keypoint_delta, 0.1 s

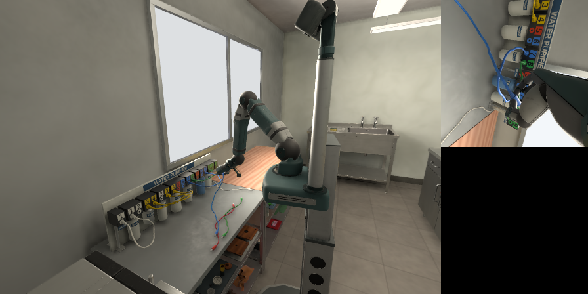R 0 543 1357, 8 64 77, -99 10 2, 1, tips 18 35 105, 19 58 108, 6 45 63. Base. Camera 768, -1 25 97, 100 4 0

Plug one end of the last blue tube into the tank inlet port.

R485500507497492508507495504t503519489i503481487m500500500 B500500500
